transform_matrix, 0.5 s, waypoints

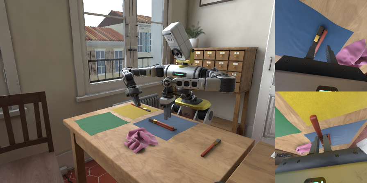R 411 -130 832, 5 50 -87, -100 10 0, 14. L 417 126 819, 1 0 -100, 98 18 1, 33. Base. Camera 1200 690 1210, -67 -70 -24, -72 69 -1
right matrix: -0.082 -0.995 0.051 0.411 -0.862 0.097 0.497 -0.130 -0.499 -0.003 -0.866 0.832; gripper: 0.014
left matrix: -0.185 0.983 0.006 0.417 0.983 0.185 0.004 0.126 0.003 0.007 -1.000 0.819; gripper: 0.033
base: 0.000 0.000 0.000

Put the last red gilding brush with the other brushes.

right matrix: -0.097 -0.993 0.061 0.403 -0.860 0.115 0.498 -0.080 -0.502 -0.005 -0.865 0.832; gripper: 0.000
left matrix: -0.482 0.876 0.002 0.423 0.876 0.482 0.004 0.190 0.002 0.003 -1.000 0.819
